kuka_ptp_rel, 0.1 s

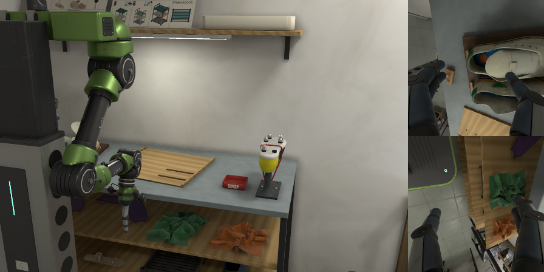R joints 0 -49 136 0 -105 0, 181 -220 769, 37 0 -93, 93 0 37, 126, tips 0 -75 146, 12 74 147, -12 74 147. L joints 23 25 105 10 -106 162, 535 412 969, -25 0 -97, 97 0 -25, 109, tips 0 64 145, 12 -63 146, -12 -63 146. Torso joints 593. Base. Camera -1053 -858 1498, 92 27 -29, 28 -96 1

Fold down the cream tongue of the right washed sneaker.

L: PTP_REL {A1 -1.08, A2 3.90, A3 -5.85, A4 -0.72, A5 0.50, A6 -0.99}
L: GRIP(109.5)
